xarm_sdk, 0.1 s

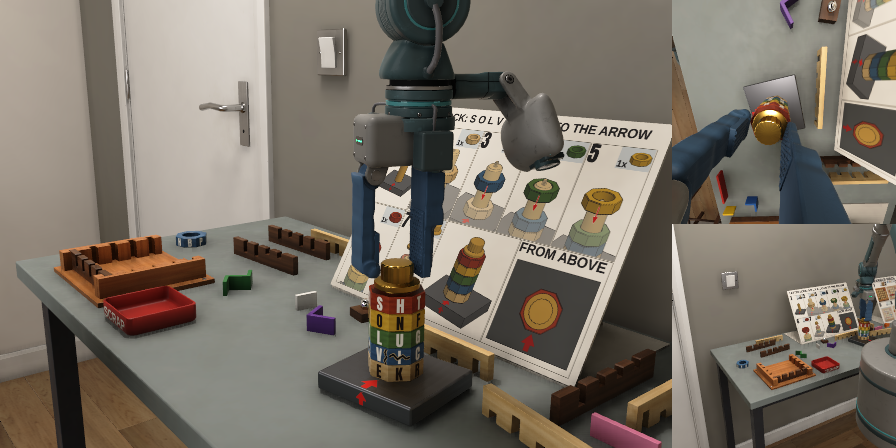R 622 -35 136, 0 -1 -100, 99 13 0, 42. Base. Camera 421 -676 340, 18 95 -24, 98 -19 0
arm.set_servo_cartesian([622.5, -35.1, 136.5, -179.9, 0.3, 97.6])
arm.set_gripper_position(396)
base.move(0.0, 0.0, 0.0)

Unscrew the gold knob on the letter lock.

arm.set_servo_cartesian([621.8, -43.3, 135.9, -180.0, 0.6, 72.1])
base.move(0.1, 0.2, 0.0)
